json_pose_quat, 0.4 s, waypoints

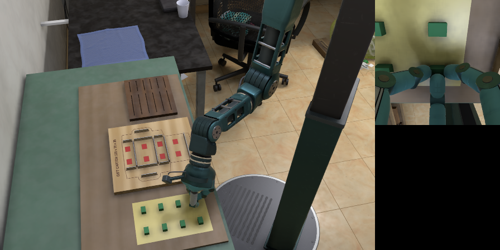R 146 379 28, 0 0 -100, 17 -99 0, 10, tips 0 -18 152, 16 9 153, 3 -2 142. Base. Camera -134 980 1016, 33 -62 -71, -89 -46 0
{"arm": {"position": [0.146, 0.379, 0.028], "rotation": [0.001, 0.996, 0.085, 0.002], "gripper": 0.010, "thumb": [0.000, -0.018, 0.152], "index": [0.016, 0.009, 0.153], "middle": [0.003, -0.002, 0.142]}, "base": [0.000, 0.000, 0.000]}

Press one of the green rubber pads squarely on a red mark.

{"arm": {"position": [0.146, 0.379, 0.037], "gripper": 0.000, "thumb": [0.000, -0.012, 0.148], "index": [0.006, 0.003, 0.148], "middle": [0.004, -0.002, 0.143]}}
